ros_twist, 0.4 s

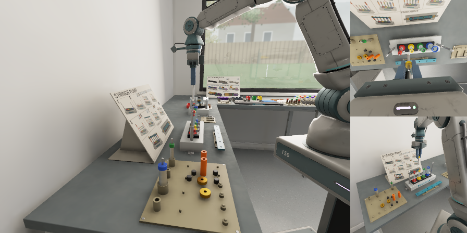R 464 -321 288, -1 1 -100, -33 -94 0, 16. Camera 679 421 338, -17 -95 -26, -98 18 -1

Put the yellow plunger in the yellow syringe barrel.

twist: {linear: {x: -0.012, y: -0.025, z: -0.082}, angular: {x: 0.01, y: 0.00, z: 0.00}}
gripper: {position: 0.000}
